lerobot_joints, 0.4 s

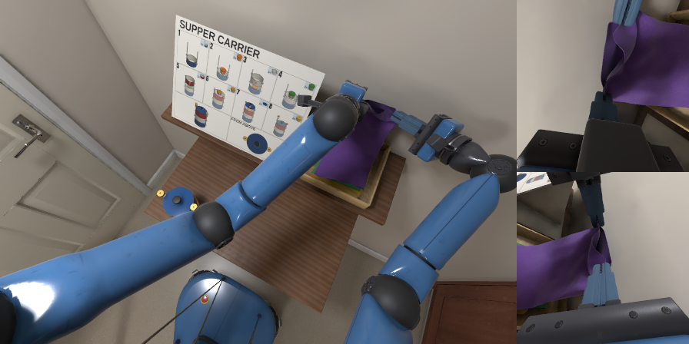R joints 15 52 61 66 -83 55, 787 -193 529, 50 80 -32, 55 0 84, 2. L joints -27 50 75 -19 -72 -68, 783 -71 534, 83 -8 -55, -55 -1 -84, 2. Torso joints 841. Base. Camera 293 -51 1037, 36 17 -92, 47 -88 2
{"right_j1.pos": 14.7, "right_j2.pos": 52.1, "right_j3.pos": 60.9, "right_j4.pos": 65.8, "right_j5.pos": -82.7, "right_j6.pos": 55.0, "right_grip.pos": 2, "left_j1.pos": -27.5, "left_j2.pos": 50.4, "left_j3.pos": 75.1, "left_j4.pos": -19.4, "left_j5.pos": -71.7, "left_j6.pos": -67.8, "left_grip.pos": 2, "t1.pos": 841.0, "forward.pos": 0.0, "left.pos": 0.0, "turn_left.pos": 0.0}

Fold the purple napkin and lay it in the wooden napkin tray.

{"right_j1.pos": 15.0, "right_j2.pos": 51.5, "right_j3.pos": 59.6, "right_j4.pos": 66.6, "right_j5.pos": -81.9, "right_j6.pos": 53.0, "right_grip.pos": 3, "left_j1.pos": -27.6, "left_j2.pos": 49.7, "left_j3.pos": 74.3, "left_j4.pos": -19.7, "left_j5.pos": -70.6, "left_j6.pos": -67.3, "left_grip.pos": 3, "t1.pos": 841.0, "forward.pos": 0.1, "left.pos": 0.0, "turn_left.pos": 0.0}
